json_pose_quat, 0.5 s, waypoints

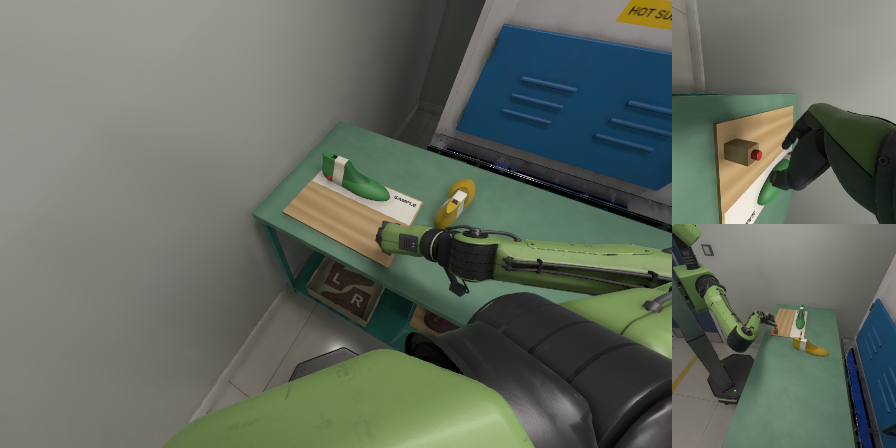R 379 -262 106, 67 -32 -67, 37 93 -8, 22, tips 15 22 125, 15 74 126, 6 44 74, -10 40 66. Base. Camera 117 -23 625, 53 -18 -83, -31 -95 0
{"arm": {"position": [0.379, -0.262, 0.106], "rotation": [0.391, 0.155, 0.900, -0.111], "gripper": 0.022, "thumb": [0.015, 0.022, 0.125], "index": [0.015, 0.074, 0.126], "middle": [0.006, 0.044, 0.074], "ring": [-0.010, 0.040, 0.066]}, "base": [0.000, 0.000, 0.000]}

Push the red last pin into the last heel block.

{"arm": {"position": [0.379, -0.263, 0.088], "rotation": [0.420, 0.152, 0.890, -0.095], "gripper": 0.018, "thumb": [0.015, 0.023, 0.125], "index": [0.015, 0.070, 0.126], "middle": [0.006, 0.043, 0.074], "ring": [-0.010, 0.040, 0.067]}}
